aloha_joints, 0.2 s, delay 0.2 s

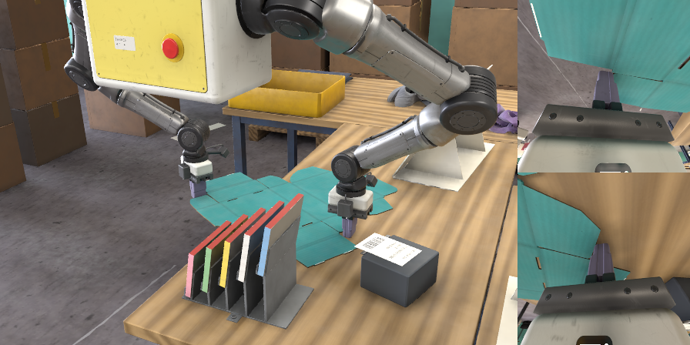R joints 51 42 -111 103 43 -57 76, 319 -211 852, 0 0 -100, 9 -100 0, 0. L joints 39 49 -96 103 41 -60 46, 316 250 849, 0 1 -100, -42 -91 -1, 0. Torso joints 563. Base. Camera -806 -699 1535, 77 51 -40, 54 -84 -3
[0.677, 0.850, -1.668, 1.801, 0.712, -1.041, 0.801, 0.00, 0.882, 0.737, -1.937, 1.799, 0.752, -0.986, 1.332, 0.00, 0.563, 0.000, 0.000, 0.000]

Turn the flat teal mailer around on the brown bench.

[0.542, 0.850, -1.627, 1.921, 0.559, -1.118, 1.162, 0.00, 0.990, 0.680, -1.987, 1.653, 0.921, -0.910, 0.959, 0.00, 0.563, 0.000, 0.000, 0.000]
